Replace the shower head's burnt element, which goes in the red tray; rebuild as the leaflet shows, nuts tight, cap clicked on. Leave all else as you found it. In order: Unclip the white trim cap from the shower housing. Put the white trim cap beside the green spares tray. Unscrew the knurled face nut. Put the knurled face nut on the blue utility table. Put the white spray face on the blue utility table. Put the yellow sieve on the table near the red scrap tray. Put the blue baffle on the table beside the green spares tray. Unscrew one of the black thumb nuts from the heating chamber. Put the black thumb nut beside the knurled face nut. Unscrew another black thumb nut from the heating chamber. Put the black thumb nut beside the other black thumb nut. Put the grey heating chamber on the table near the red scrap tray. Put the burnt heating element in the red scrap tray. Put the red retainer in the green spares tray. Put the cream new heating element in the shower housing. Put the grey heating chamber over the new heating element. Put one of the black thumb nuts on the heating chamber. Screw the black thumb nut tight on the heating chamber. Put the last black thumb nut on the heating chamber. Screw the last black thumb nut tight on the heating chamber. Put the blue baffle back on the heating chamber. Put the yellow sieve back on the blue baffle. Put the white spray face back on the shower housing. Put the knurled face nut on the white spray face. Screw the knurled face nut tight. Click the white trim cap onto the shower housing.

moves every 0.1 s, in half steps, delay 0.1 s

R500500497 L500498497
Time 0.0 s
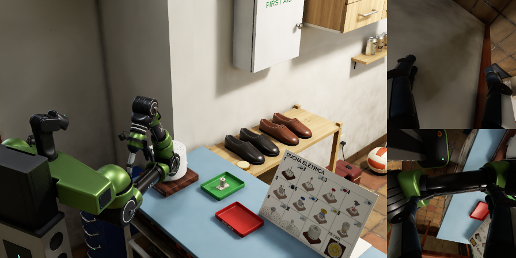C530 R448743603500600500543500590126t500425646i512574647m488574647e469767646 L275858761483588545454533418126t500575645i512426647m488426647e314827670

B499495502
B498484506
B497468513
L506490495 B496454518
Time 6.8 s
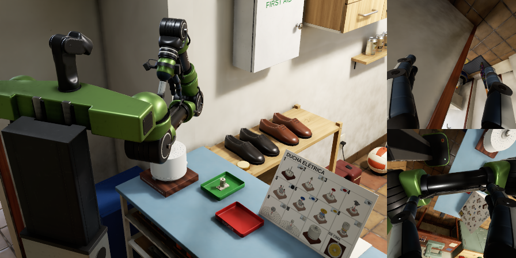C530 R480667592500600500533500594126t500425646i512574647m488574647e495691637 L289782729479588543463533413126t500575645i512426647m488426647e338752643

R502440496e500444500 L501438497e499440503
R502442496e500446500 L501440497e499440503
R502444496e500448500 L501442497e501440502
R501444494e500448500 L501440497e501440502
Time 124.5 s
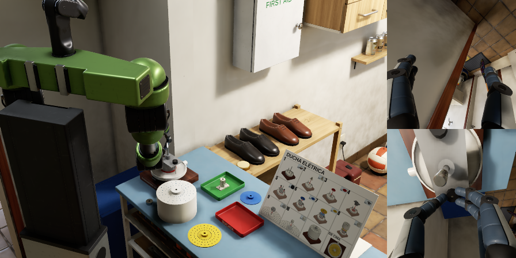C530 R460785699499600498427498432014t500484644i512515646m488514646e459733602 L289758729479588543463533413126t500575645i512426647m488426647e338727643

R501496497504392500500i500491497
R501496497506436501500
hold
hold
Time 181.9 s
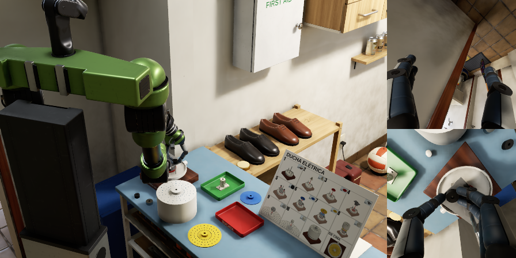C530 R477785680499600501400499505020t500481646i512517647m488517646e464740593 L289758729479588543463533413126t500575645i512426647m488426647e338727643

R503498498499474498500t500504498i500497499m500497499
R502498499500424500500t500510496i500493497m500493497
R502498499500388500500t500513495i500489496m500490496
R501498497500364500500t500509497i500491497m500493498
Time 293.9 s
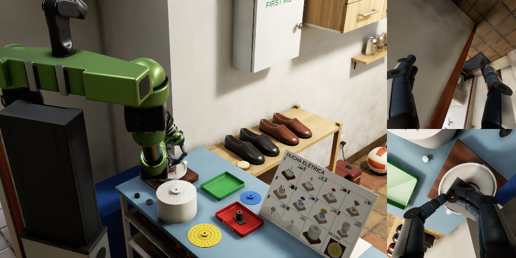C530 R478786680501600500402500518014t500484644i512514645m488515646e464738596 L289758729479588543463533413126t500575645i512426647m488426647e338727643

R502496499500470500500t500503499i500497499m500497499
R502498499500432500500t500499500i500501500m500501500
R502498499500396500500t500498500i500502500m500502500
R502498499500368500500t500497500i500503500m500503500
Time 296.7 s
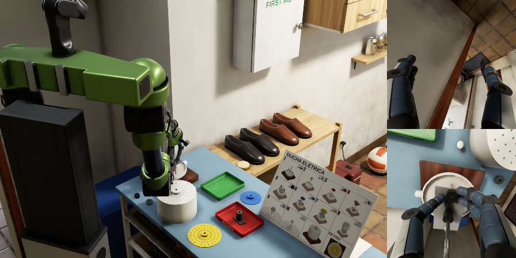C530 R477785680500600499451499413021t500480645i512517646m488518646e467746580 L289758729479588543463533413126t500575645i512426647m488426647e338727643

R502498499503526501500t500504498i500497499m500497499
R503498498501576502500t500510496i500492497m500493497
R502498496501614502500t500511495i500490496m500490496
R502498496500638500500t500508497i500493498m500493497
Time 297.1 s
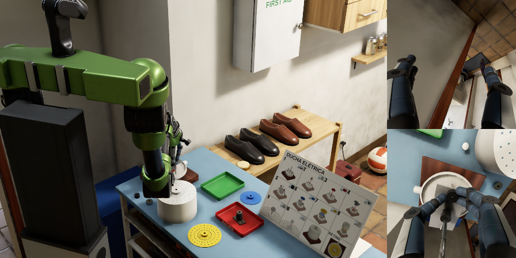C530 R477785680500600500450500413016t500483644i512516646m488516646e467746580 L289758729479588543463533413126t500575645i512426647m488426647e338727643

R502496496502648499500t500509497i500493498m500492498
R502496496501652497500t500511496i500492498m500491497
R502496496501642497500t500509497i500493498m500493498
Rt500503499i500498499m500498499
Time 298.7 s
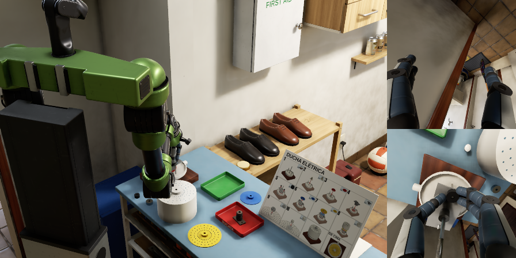C530 R477785680501600500463500407019t500481645i512517646m488517647e467746579 L289758729479588543463533413126t500575645i512426647m488426647e338727643

R502498496501612502500
R502498496500636500500t500509497i500492498m500490497
R502498496502648499500t500510497m500490497
R502498496501652497500t500511496i500492497m500489496
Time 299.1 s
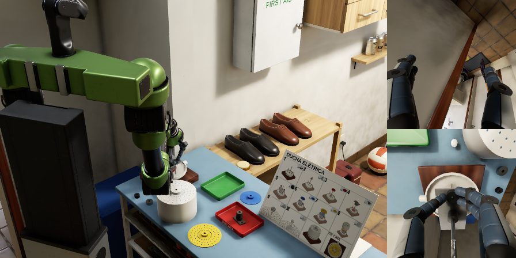C530 R477786680499600500424499435015t500483644i512515645m488517646e466744583 L289758729479588543463533413126t500575645i512426647m488426647e338727643

R502496496501646497500t500513495i500491497m500489496
R502496496501608497500m500488496
R502496496499564498500
Ri500490496
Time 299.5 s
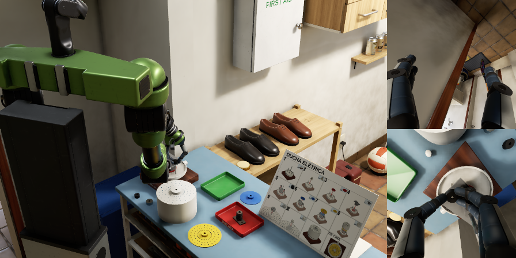C530 R477786680500600501400500506014t500484644i512514646m488515646e464739594 L289758729479588543463533413126t500575645i512426647m488426647e338727643

hold
Rt500510496i500492497m500490496
Rt500512495i500491496m500489495
R502498499500498500500t500507498i500494498m500493498
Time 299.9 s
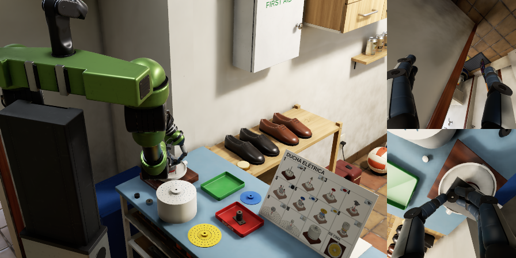C530 R478785680500600500402500518014t500484644i512515646m488516646e464738596 L289758729479588543463533413126t500575645i512426647m488426647e338727643

R502498499500488500500t500502499i500498499m500498499
R502498499500470500500t500499500i500501500m500501500
R502498499500434500500t500498500i500502500m500502500
R502498499500396500500t500497500i500503500m500503500
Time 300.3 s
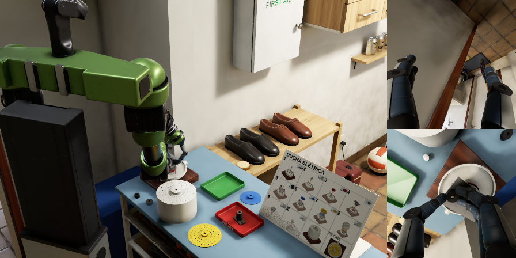C530 R478785680500600500400500510017t500482645i512516646m488517646e464738595 L289758729479588543463533413126t500575645i512426647m488426647e338727643

R502498499500368500500t500497500i500503500m500504500
R501498497502354499500t500497500
R501498497502350499500t500499500m500502500
R501498497503354498500t500503501i500497500m500496500
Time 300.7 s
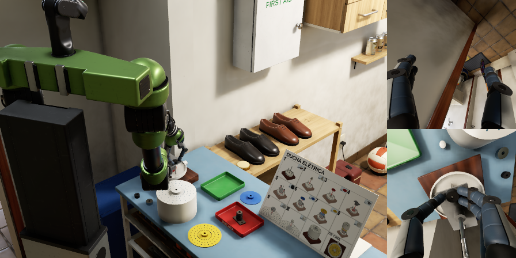C530 R477785680499600499417499445024t500479645i512519646m488521646e465743587 L289758729479588543463533413126t500575645i512426647m488426647e338727643

R503498501504384500500i500496500
R503498501504424500500m500495500
R502498499503480501500t500501500i500500499m500500499
R502498499503528501500t500507497i500495498m500495498
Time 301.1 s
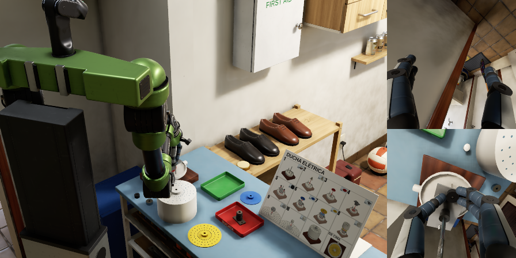C530 R477785680501600500462500407018t500482646i512517646m488517647e467746579 L289758729479588543463533413126t500575645i512426647m488426647e338727643

R502498496501576502500t500513494i500490496m500490496
R502498496500612500500t500515493i500488496m500488496
R502498496500636500500
R502496496502648499500t500513495i500490497
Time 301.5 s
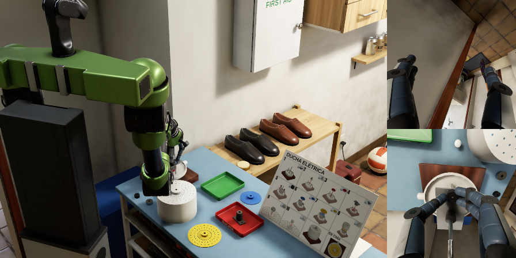C530 R477786680499600499430499428014t500484644i512515645m488515646e466745581 L289758729479588543463533413126t500575645i512426647m488426647e338727643

R502496496502652499500
R502496496501644497500t500510497i500493498m500492498
Rt500503499i500497499m500497499
R501496497498536497500t500499500i500501500m500501500
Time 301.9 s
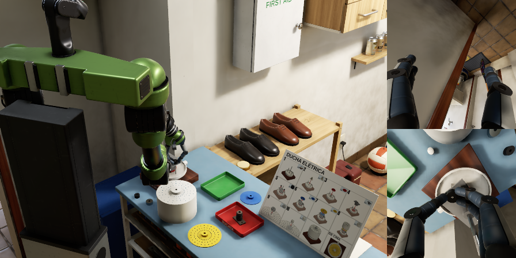C530 R478786680499600501400499498014t500484644i512515646m488516646e464740591 L289758729479588543463533413126t500575645i512426647m488426647e338727643

R502498499499462498500t500498500i500502500m500502500
R502498499500406500500t500497500i500503500m500503500
R502498499500370500500m500503500
R501498497502356499500t500498500i500502500
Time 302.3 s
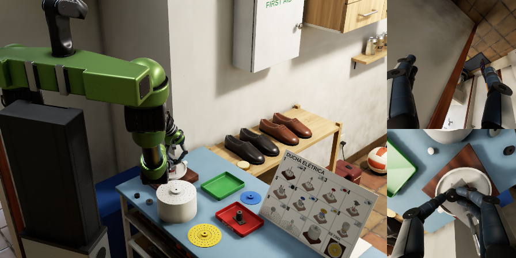C530 R477785680500600500402500481020t500481645i512518646m488518646e464740592 L289758729479588543463533413126t500575645i512426647m488426647e338727643

R501498497502350499500
R500498500502354499500t500502501i500497501m500497501
R503498501503384498500t500503501
R503498501504424500500m500496501
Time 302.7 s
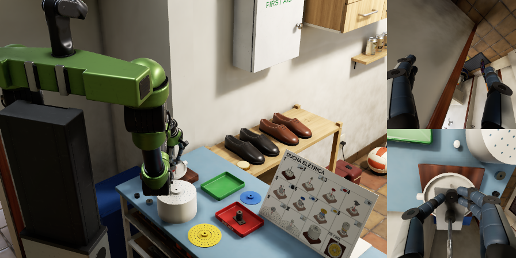C530 R477786680500600498444499417021t500480645i512518646m488519647e466745582 L289758729479588543463533413126t500575645i512426647m488426647e338727643

R502498499504478500500t500501499i500500499m500499499
R502498496503526501500t500506497i500495497m500495497
R502498496500576500500t500512495i500490496m500491496
R502498496500614500500t500514494i500489496m500489496
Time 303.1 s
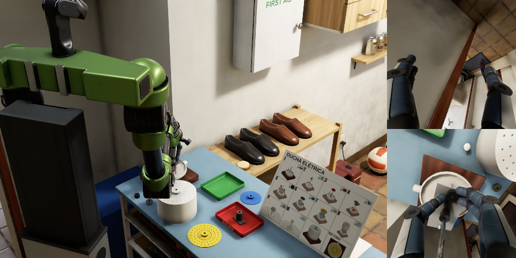C530 R477786680500600500455500411017t500482645i512516646m488517646e467746579 L289758729479588543463533413126t500575645i512426647m488426647e338727643

R502496496500638500500t500514495m500488496
R502496496502648499500i500491497
R502496496502652499500t500513495
R502496496501644497500t500510496i500493498m500491497
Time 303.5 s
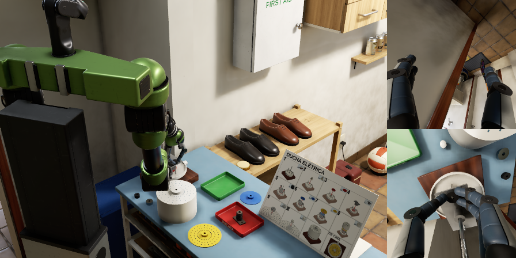C530 R477786680499600500408499461014t500484644i512514645m488516646e465743586 L289758729479588543463533413126t500575645i512426647m488426647e338727643

R502496496501596497500t500503499i500498499m500497499
R502496499499534498500t500499500i500501500m500501500
R502496499499460498500t500497500i500502500m500502500
R502498499500406500500t500496500i500503500m500503500
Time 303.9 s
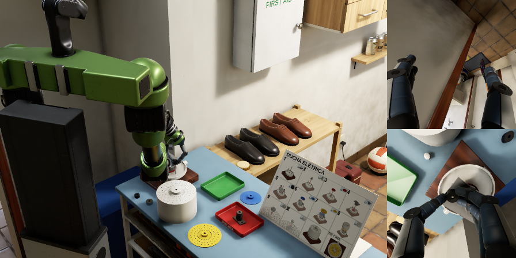C530 R478786680500600500400500507017t500482644i512516646m488517646e464739594 L289758729479588543463533413126t500575645i512426647m488426647e338727643

R502498499500370500500m500503500
R501498497500356500500t500498500
R502498499502350499500
R502498499503354498500t500502501i500498501m500497500
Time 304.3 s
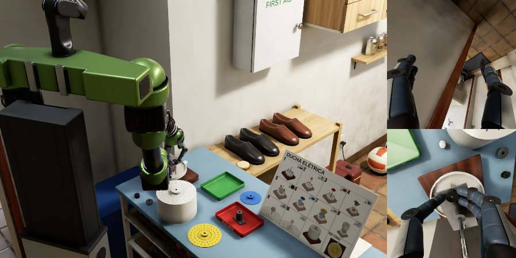C530 R477785680499600499417499445023t500479644i512518646m488520646e465743586 L289758729479588543463533413126t500575645i512426647m488426647e338727643

R503498501503384498500i500497501m500496500
R502498499504424500500t500503501
R502498499503478501500t500499500i500499500m500501500
R501498497503526501500t500503498i500497498m500498499
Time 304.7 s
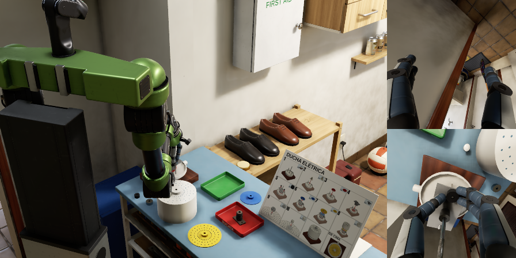C530 R477785680501600500462500407019t500481645i512517647m488517646e467746579 L289758729479588543463533413126t500575645i512426647m488426647e338727643

R502498496501576502500t500508497i500493497m500495498
R502498496500614500500t500512495i500491496m500491497
R502498496500638500500t500509497i500493498m500493498
R502498496502648499500t500510497i500492498m500493498
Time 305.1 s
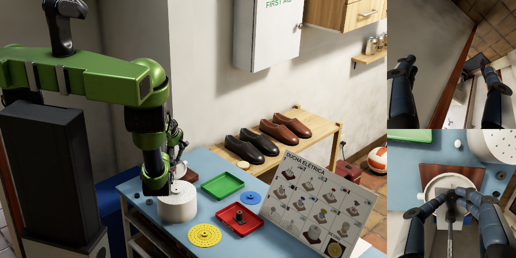C530 R477786680499600499430499428016t500483644i512515646m488516646e466745581 L289758729479588543463533413126t500575645i512426647m488426647e338727643

R501496497502652499500t500511496i500491497m500492497
R502496496501646497500t500513495i500490496m500491497
R502496496501608497500
R503496498498564497500t500513495i500489496m500490497
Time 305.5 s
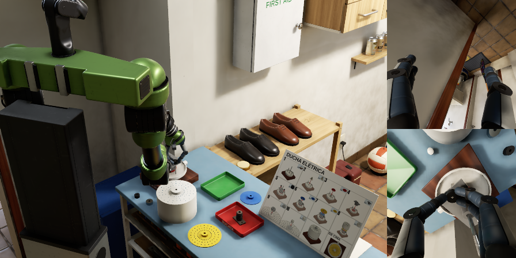C530 R478786680499600501400499499015t500483644i512515646m488516645e464740591 L289758729479588543463533413126t500575645i512426647m488426647e338727643

hold
R502496499
hold
hold
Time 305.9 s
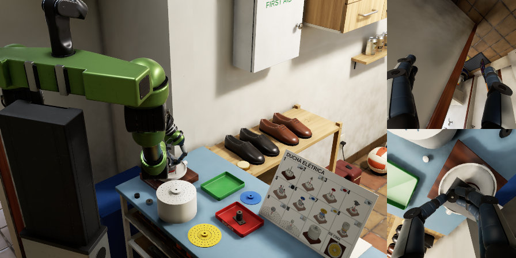C530 R478786679501600500402501518015t500484644i512515646m488516646e464738596 L289758729479588543463533413126t500575645i512426647m488426647e338727643

Rt500510496i500492497m500492497
Rt500503499i500497499m500497499
Rt500499500i500501500m500501500
Rt500498500i500502500m500502500
Rt500497500i500503500m500503500
Rt500496500i500504500m500504500
Rt500494501i500507500m500506500
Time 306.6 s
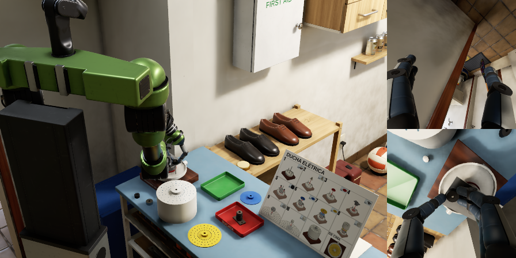C530 R478785680501600500402501518021t500481644i512518646m488518646e464738596 L289758729479588543463533413126t500575645i512426647m488426647e338727643

Ri500507500
Ri500504500
Rt500498500
R500494496t500499500
R500474496503498501500
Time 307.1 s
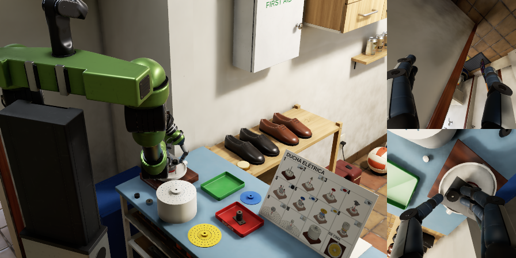C530 R478785680501600500402501518032t500476645i512525646m488524646e464738597 L289758729479588543463533413126t500575645i512426647m488426647e338727643

R493454493504494500500
R463454478504482500500
R428470460504470500500
R400502444500460500500
